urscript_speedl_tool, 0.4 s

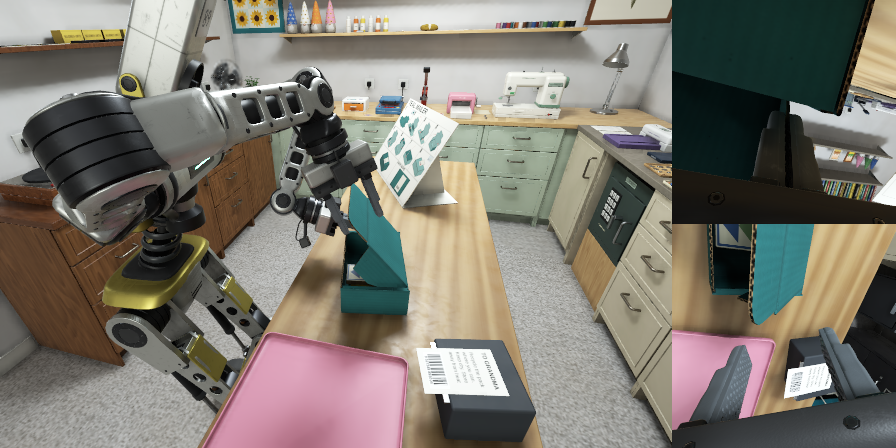R 36 287 507, 38 92 -7, 89 -35 29, 56. L 63 422 704, 95 32 -4, 3 4 100, 2. Base. Camera 514, -1 51 86, 100 2 0

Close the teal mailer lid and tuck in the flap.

speedl(in_tool([0.185, 0.145, 0.010, 0.23, 0.31, 0.79]), a=5) # right
rq_move(125) # right
speedl(in_tool([0.000, 0.000, 0.000, 0.00, 0.00, 0.00]), a=5) # left
rq_move(255) # left
set_base([0.000, 0.000, 0.000])
